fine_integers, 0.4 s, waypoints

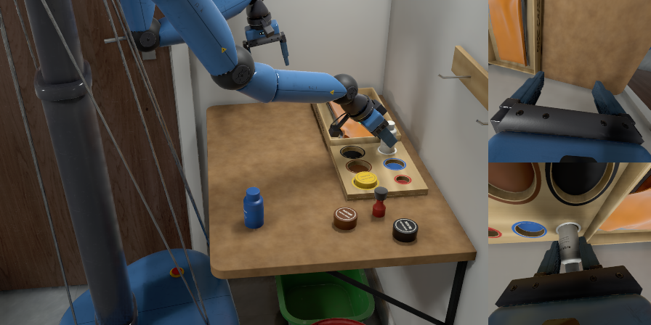R 674 -84 63, 63 9 -77, -13 99 1, 37. L 437 235 174, 17 -3 -98, -97 15 -18, 93. Base. Camera 32 -1314 862, 17 82 -54, 97 -22 -4
67414,-8392,6268,-1584,24434,653,3714,43716,23519,17409,-19611,22988,-2082,9313,0,0,0

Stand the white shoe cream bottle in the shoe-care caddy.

67479,-8394,5337,-1586,24429,648,0,43703,23516,17416,-19609,22987,-2083,9313,-2,-5,-1
